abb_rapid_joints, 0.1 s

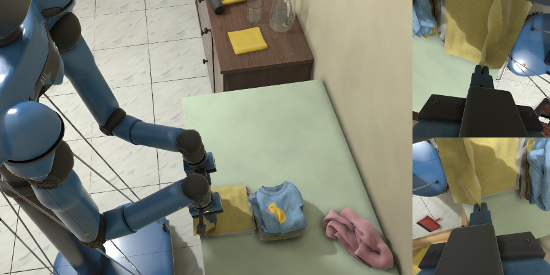R joints -7 -5 119 1 -104 -83, 430 -171 914, 18 3 -98, 98 -1 18, 2. L joints -38 8 105 -5 -103 -54, 430 -35 914, 18 -4 -98, -98 0 -18, 3. Torso joints 735. Base. Camera 390 -767 2172, 4 58 -81, 99 -13 -5
T_ROB_R: MoveAbsJ [-6.8,-4.5,119.0,0.8,-103.9,-82.6], vmax, fine, tool0;
T_ROB_R: g_MoveTo 2.3;
T_ROB_L: MoveAbsJ [-38.1,7.8,104.8,-5.0,-102.9,-53.6], vmax, fine, tool0;
T_ROB_L: g_MoveTo 2.8;
Set_torso [735.1];
Set_base [0.0,0.0,0.0];

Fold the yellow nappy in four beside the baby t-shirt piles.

T_ROB_R: MoveAbsJ [-6.4,-0.7,113.2,1.1,-104.4,-82.8], vmax, fine, tool0;
T_ROB_R: g_MoveTo 0.4;
T_ROB_L: MoveAbsJ [-35.4,11.0,99.2,-3.1,-102.3,-55.5], vmax, fine, tool0;
T_ROB_L: g_MoveTo 0.0;
Set_base [0.0,-0.1,0.0];
